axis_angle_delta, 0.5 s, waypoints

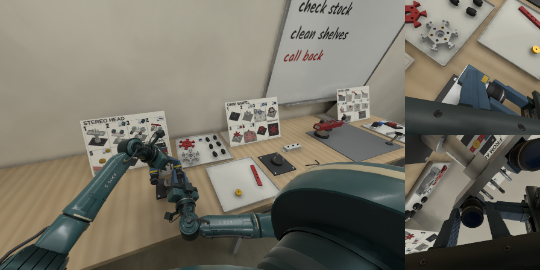R 482 -165 127, 97 -25 0, 20 78 59, 40. L 532 -171 159, 9 -68 -73, -99 -13 0, 0. Base. Camera 104 -47 594, 70 -44 -56, -53 -85 0

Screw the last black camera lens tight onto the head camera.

right position: 0.0 0.0 -0.1; rotation: -0.97 0.26 0.00 62.0
left position: 0.0 0.1 -0.5; rotation: 0.82 0.57 0.01 0.6; gripper: 0.0
base: 0.0 0.0 0.0
